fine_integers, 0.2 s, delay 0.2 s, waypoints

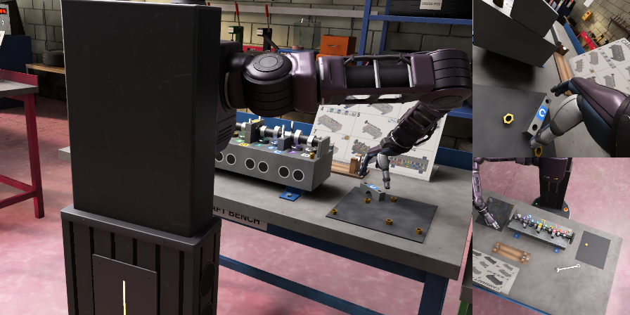R 461 -353 49, 0 0 -100, 72 70 0, 81, tips 13 -11 103, 20 89 104, 6 89 105, -8 34 55, -18 33 50. Base. Camera -708 -402 445, 89 34 -31, 37 -93 5
46112,-35309,4861,-12215,-28941,10,8060,1292,-1072,10309,1985,8922,10427,579,8906,10470,-796,3382,5500,-1780,3275,5000,0,0,0

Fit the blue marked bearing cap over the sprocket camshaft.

46112,-35309,3861,-12206,-28950,10,8060,1295,-1093,10302,1970,8866,10458,571,8852,10546,-800,3381,5508,-1744,3347,4869,4,45,2
